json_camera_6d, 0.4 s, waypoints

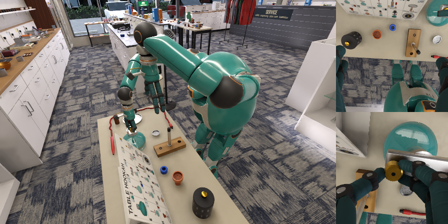R -212 100 953, 3 82 58, -59 -45 67, 16, tips 0 -17 145, 12 17 146, -12 15 146. L -59 -49 634, 5 81 58, -40 -52 75, 126, tips 0 75 145, 12 -74 147, -12 -74 147. Base. Camera 818, -4 -81 -58
{"right": {"position": [-0.212, 0.100, 0.953], "rotation": [-0.807, 0.360, -0.468, -0.590, -0.450, 0.671], "gripper": 0.016, "thumb": [0.000, -0.017, 0.145], "index": [0.012, 0.017, 0.146], "middle": [-0.012, 0.015, 0.146]}, "left": {"position": [-0.059, -0.049, 0.634], "rotation": [-0.915, 0.268, -0.303, -0.402, -0.519, 0.755], "gripper": 0.126, "thumb": [0.000, 0.075, 0.145], "index": [0.012, -0.074, 0.147], "middle": [-0.012, -0.074, 0.147]}, "base": [0.000, 0.000, 0.000]}

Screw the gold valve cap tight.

{"right": {"position": [-0.211, 0.102, 0.955], "rotation": [-0.884, 0.291, -0.365, -0.466, -0.501, 0.729], "gripper": 0.000, "thumb": [0.000, 0.016, 0.125], "index": [0.012, -0.011, 0.132], "middle": [-0.012, -0.012, 0.133]}, "left": {"position": [-0.059, -0.049, 0.633], "rotation": [-0.915, 0.264, -0.305, -0.401, -0.518, 0.756], "gripper": 0.126, "thumb": [0.000, 0.075, 0.145], "index": [0.012, -0.074, 0.147], "middle": [-0.012, -0.074, 0.147]}, "base": [-0.001, 0.000, 0.000]}
